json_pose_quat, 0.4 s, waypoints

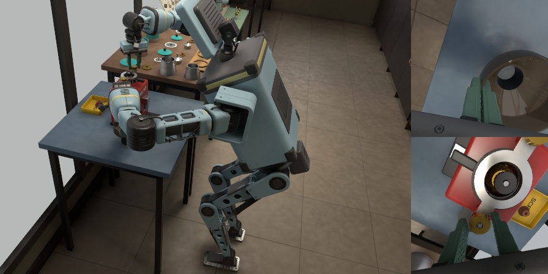R 566 -60 1020, 0 0 -100, 74 67 1, 33. L 501 223 850, 0 0 -100, 18 -98 0, 1. Base. Camera -56 1448 1837, 13 -79 -59, -97 -23 9
{"right": {"position": [0.566, -0.060, 1.020], "rotation": [0.000, 0.404, 0.915, 0.003], "gripper": 0.033}, "left": {"position": [0.501, 0.223, 0.850], "rotation": [0.001, -0.996, -0.090, 0.000], "gripper": 0.001}, "base": [0.000, 0.000, 0.000]}

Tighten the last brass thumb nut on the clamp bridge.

{"right": {"rotation": [0.003, -0.067, 0.998, 0.004]}, "left": {"gripper": 0.000}}
